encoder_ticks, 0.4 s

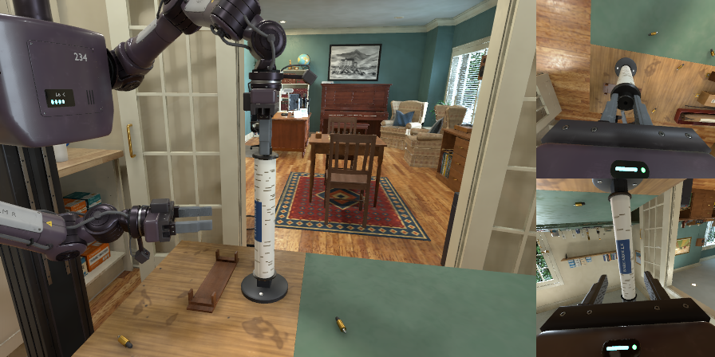R joints 52 38 -118 104 64 -18 47, 500 -11 197, 85 52 -1, -52 85 0, 65. L joints 121 -3 -136 57 -66 51 -17, 612 57 351, 0 0 -100, 25 -97 0, 26. Torso joints 861. Base. Camera 842 -543 473, -34 90 -29, 94 35 1
2635,2483,707,3230,2773,1838,2587,65,3430,2012,501,2698,1292,2632,1851,26,861,0,0,2048

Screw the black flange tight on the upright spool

2635,2482,707,3229,2773,1838,2587,65,3432,2009,492,2698,1302,2639,1272,21,861,0,0,2048
